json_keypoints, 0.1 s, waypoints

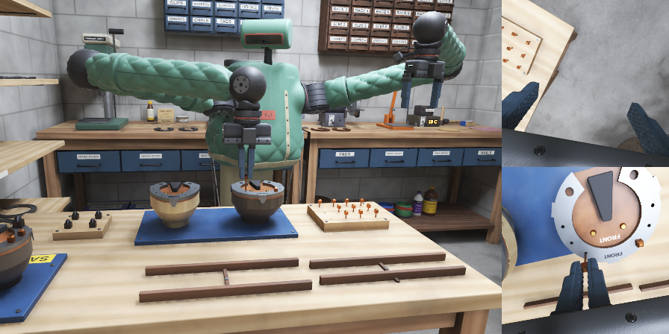R 720 -404 977, 5 -2 -100, 28 96 -1, 8. L 734 147 1141, 0 0 -100, 0 100 0, 110. Base. Camera 1479 -758 1198, -87 42 -24, 43 90 2
{"right": {"points": [714.0, -401.0, 1096.7, 716.0, -416.7, 977.0, 723.9, -390.3, 976.8]}, "left": {"points": [734.4, 146.5, 1261.1, 734.2, 211.9, 1141.3, 734.2, 81.9, 1140.9]}, "base": [0.0, 0.0, 0.000]}

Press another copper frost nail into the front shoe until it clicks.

{"right": {"points": [715.6, -398.6, 1075.8, 717.6, -412.4, 956.1, 723.1, -393.2, 955.7]}, "left": {"points": [734.3, 147.2, 1261.0, 734.2, 212.4, 1141.1, 734.2, 82.4, 1140.9]}}
